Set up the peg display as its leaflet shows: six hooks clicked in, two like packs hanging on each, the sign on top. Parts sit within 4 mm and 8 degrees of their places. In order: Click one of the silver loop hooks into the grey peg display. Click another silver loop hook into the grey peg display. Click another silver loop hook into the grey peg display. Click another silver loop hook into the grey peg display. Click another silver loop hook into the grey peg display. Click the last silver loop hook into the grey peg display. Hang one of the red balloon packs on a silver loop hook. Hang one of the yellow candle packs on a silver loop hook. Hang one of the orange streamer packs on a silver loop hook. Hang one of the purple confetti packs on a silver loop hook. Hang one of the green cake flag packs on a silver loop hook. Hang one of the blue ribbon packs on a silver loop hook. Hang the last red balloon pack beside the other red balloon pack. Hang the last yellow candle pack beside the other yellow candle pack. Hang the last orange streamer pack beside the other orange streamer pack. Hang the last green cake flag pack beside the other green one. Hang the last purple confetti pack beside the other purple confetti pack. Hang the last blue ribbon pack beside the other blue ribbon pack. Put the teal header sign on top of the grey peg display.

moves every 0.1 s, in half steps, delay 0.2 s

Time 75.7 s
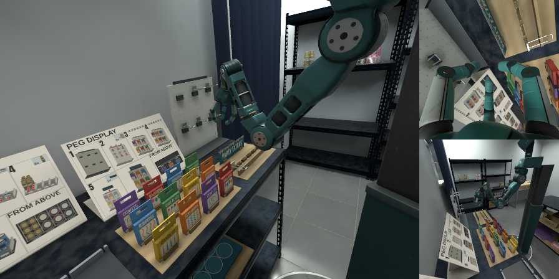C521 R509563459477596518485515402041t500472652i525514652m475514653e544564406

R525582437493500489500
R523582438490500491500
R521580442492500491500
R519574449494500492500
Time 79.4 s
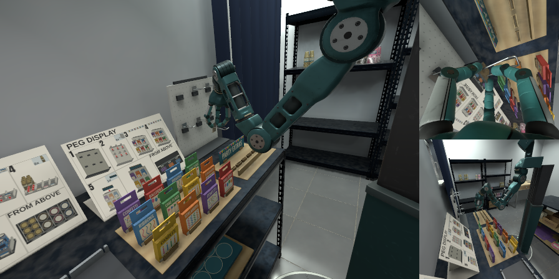C521 R500561452480597513494512401025t500476653i512507649m479512653e540564402

R454410544506506506500m508494496
R454410544504506506500m508494496
R452410543504504508500m508494497
R451414545506504508500m508494497
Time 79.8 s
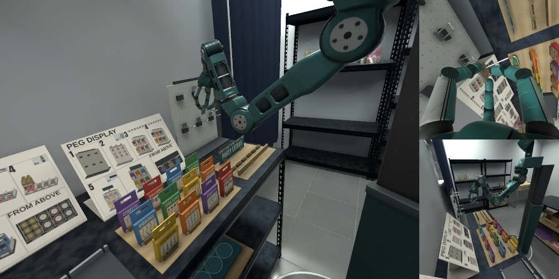C521 R490542461477596517489515402025t500476653i512507649m479512652e528549411

R448420548504506506500m508494497
R446432550504506506500m509493496
R442456548m509493496
R440480548503502503500m509493496
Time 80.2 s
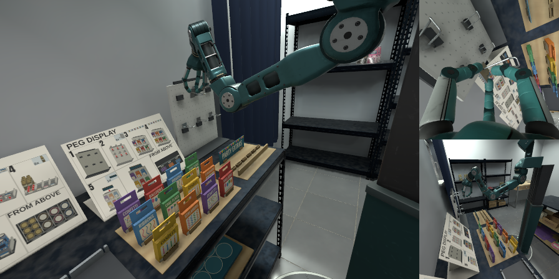C521 R479524471474594520485517403025t500477653i512507649m478513653e520531419

R446496541m509493496
R461506529501500503500m509493496
R480506517m509493496
Rm509493496
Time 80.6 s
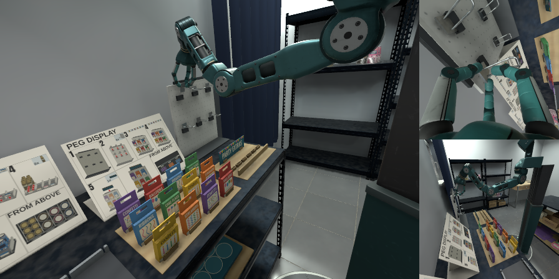C521 R467520481473594522484518403025t500477653i512507649m478513653e515516421

Rm509493496
Rm509493496
R498502499m509493496
R495508503500498500500m509493496
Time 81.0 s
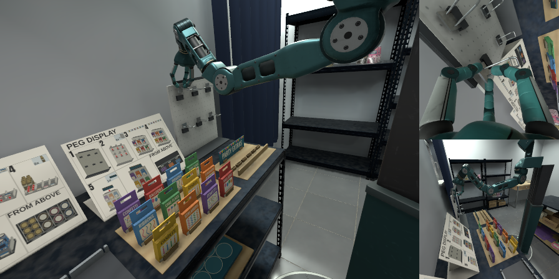C521 R466521482472593522484518403025t500477653i512507649m478513653e515516422

R492516506502496501500
R494518506
R497516503
R496510505
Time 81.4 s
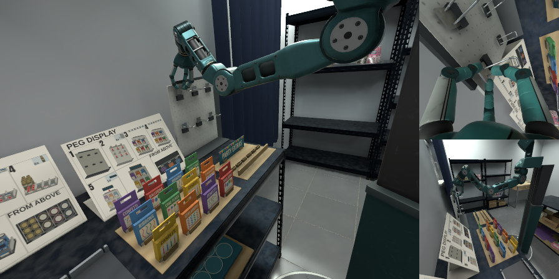C521 R465523483471593522485519403025t500477653i512507649m478513653e516517421

R494506506
R491506508
R492506506
R494510504
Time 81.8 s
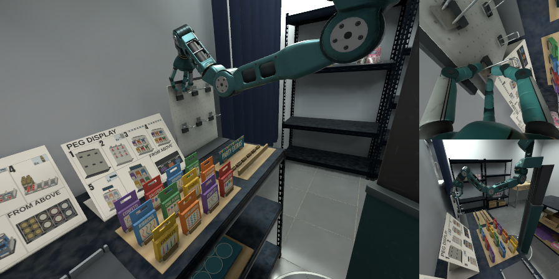C521 R464525484471593522485519403025t500477653i512507649m478513653e516518421

R497510501500500500500
R497510501
hold
hold
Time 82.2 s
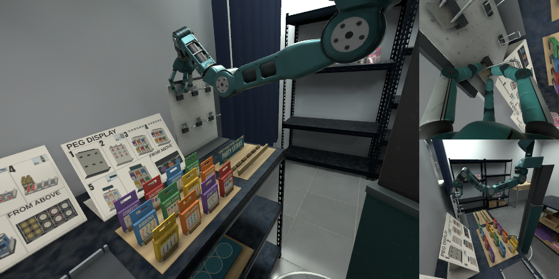C521 R463527484471593522485519403025t500477653i512507649m478512653e516518421

R497504501t500506498m506495497
Rt500502499m502498499
Rt500499500m499500500
Rt500499500i501501500m499501500
Rt500499500i502501500m498501500
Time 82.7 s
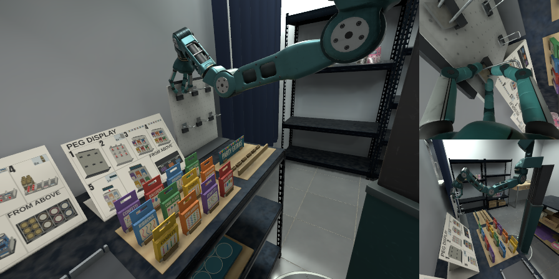C521 R463527484471593522485519403025t500476653i512507649m478512653e516518421

Rt500498500i503502501m497502500
Rt500496499i504502500m495503500
R499502502i503502500
Rt500498500m494503501
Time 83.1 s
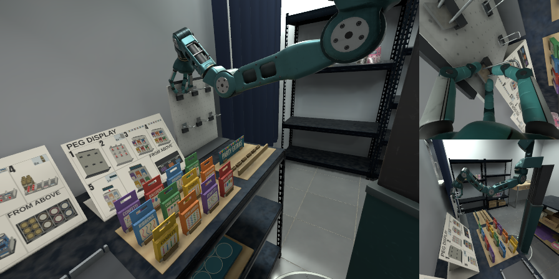C521 R463527484471593522485519403029t500474653i513508649m478513653e516519421

R498500499m494503501
R501496498t500501500m494504501
R501490498t500501500
R500484500m495503501
